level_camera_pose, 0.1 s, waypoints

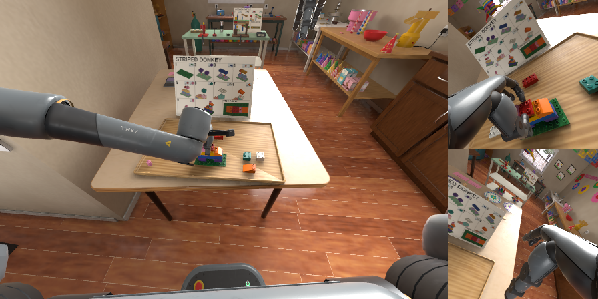R 214 73 525, 0 100 0, 26 0 97, 96, tips 17 -13 122, 29 106 123, 6 107 125, -18 107 121. L -61 413 402, 2 100 2, 9 2 -100, 14, tips 17 -25 108, 26 -66 110, 6 -45 64, -14 -43 56. Base. Camera 1224, 0 73 68, 100 0 0
R553518381500600500526500597096t500500500i500500500m500500500r500500500 L485603350502600502509502400014t500500500i500500500m500500500r500500500 B500500500

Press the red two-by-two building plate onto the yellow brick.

L485604350502600503509503400000t501494497i499508496
